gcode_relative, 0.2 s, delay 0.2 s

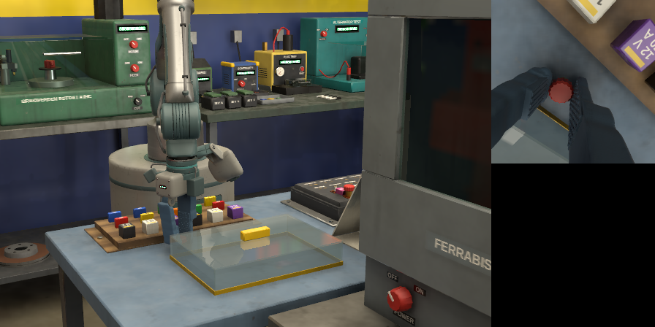R 438 -163 16, 0 0 -100, -44 90 1, 24. Base. Camera 1660 -702 499, -85 48 -24, 49 87 0

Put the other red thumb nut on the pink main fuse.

G91 G1 X0.4 Y0.0 Z6.3 A0.0 B0.0 C0.0 S0.2
